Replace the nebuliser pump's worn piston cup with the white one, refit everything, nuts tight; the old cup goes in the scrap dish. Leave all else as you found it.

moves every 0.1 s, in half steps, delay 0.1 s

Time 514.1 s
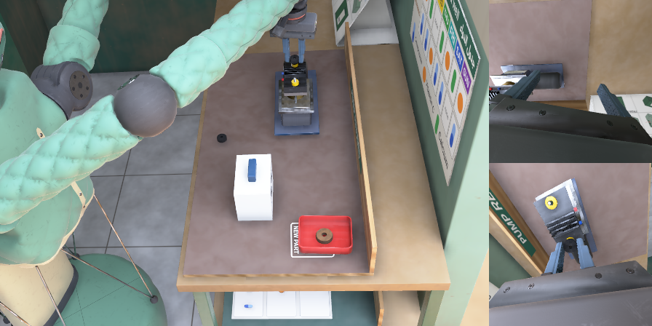C547 R510737559500600500402500522025e433678457 L492725607500600500531500595110e385686674

hold
hold
R499498498
R499498498500480500500
R497498500500436500500
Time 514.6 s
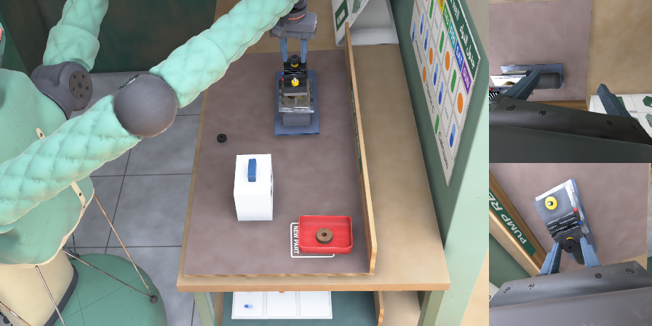C547 R510737559500600500402500522037e433678457 L492725607500600500531500595110e385686674

R496496498500400500500
R498496497500386500500
R498496497500384500500
R497498500500386500500
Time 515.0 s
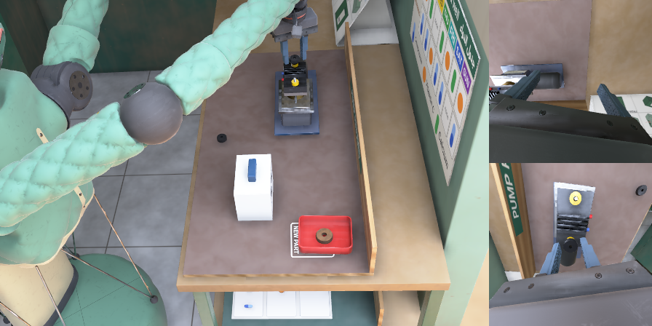C547 R510737559500600500407500462037e436683455 L492725607500600500531500595110e385686674

R496498498500384500500
R496498498502386499500
R496496498502386499500
R498496497500386500500
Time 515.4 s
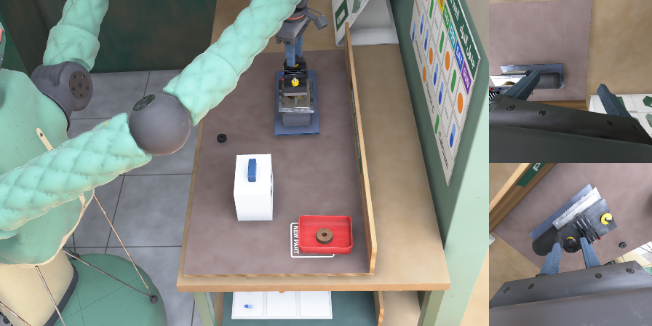C547 R510737559500600500465500406037e439689454 L492725607500600500531500595110e385686674

R497496500500386500500
R497498500500384500500
R496498498500384500500
R496496498500384500500
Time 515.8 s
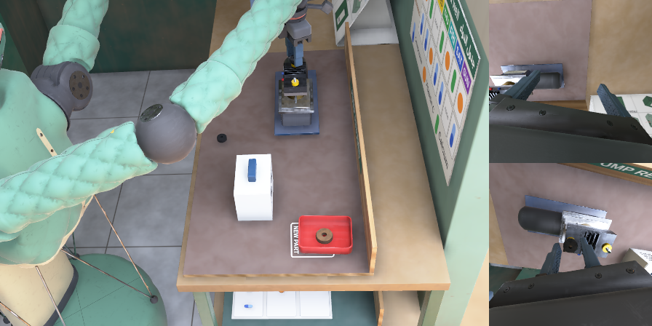C547 R510737559500600500545500411037e441694453 L492725607500600500531500595110e385686674

R496496498500384500500
R497496500502384499500
R496498498502384499500
R498498497500386500500
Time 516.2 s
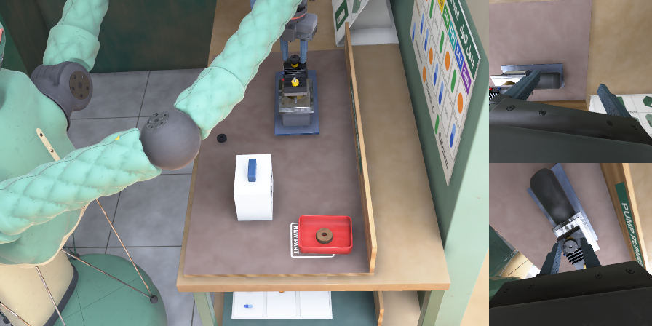C547 R510737559500600500596500474037e442698453 L492725607500600500531500595110e385686674

R498496497500388500500
R497496500500384500500
R497498500500386500500
R497498500500386500500
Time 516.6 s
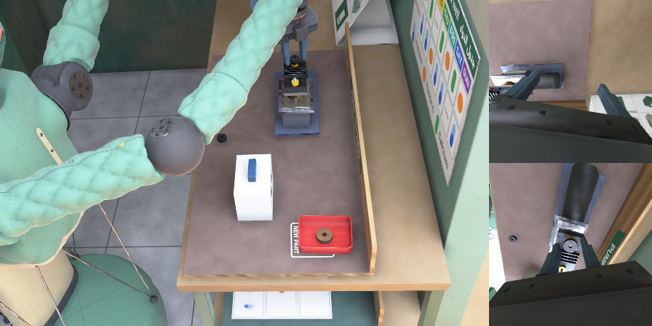C547 R510737559500600500585500553037e443702452 L492725607500600500531500595110e385686674

R496496498500386500500
R496496498500384500500
R496498498500382500500
R497498500500386500500
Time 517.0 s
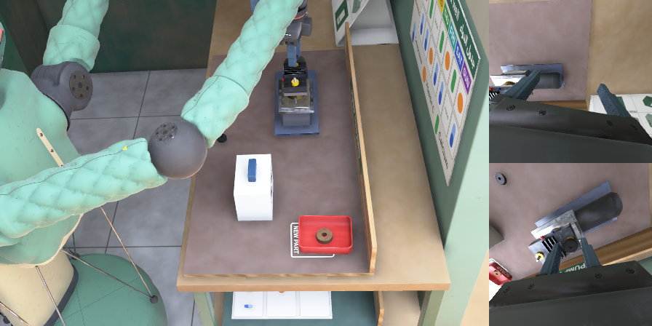C547 R510737559500600500518500598037e444704453 L492725607500600500531500595110e385686674

R497496500500384500500
R497496500500386500500
R496496498500406500500
R496498498500448500500
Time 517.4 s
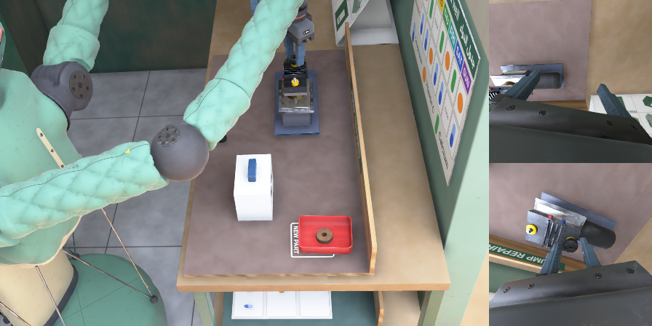C547 R510737559500600500440500580037e445707453 L492725607500600500531500595110e385686674

hold
hold
R497496500502502499463
hold
